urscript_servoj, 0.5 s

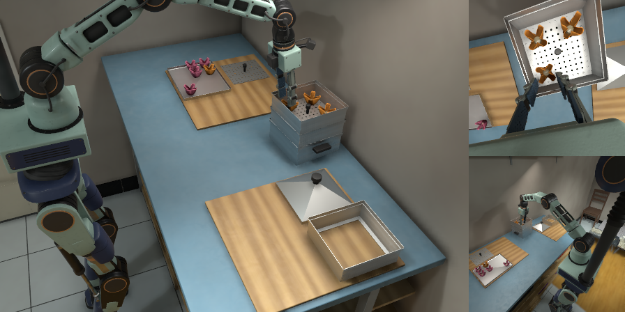R joints 2 55 -13 55 15 63 -19, 719 -83 1038, 15 2 -99, 8 -100 -1, 47. Torso joints 446. Base. Camera 118 -1148 1822, 28 71 -65, 93 -37 0
servoj([0.0291, 0.9628, -0.2333, 0.9634, 0.2622, 1.0976, -0.3389])
rq_move(169)
set_torso([0.446])
set_base([0.000, 0.000, 0.0000])

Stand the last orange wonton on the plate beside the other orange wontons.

servoj([-0.0640, 0.8446, -0.2479, 1.0280, 0.2353, 1.1364, -0.2406])
set_base([0.000, 0.000, -0.0001])
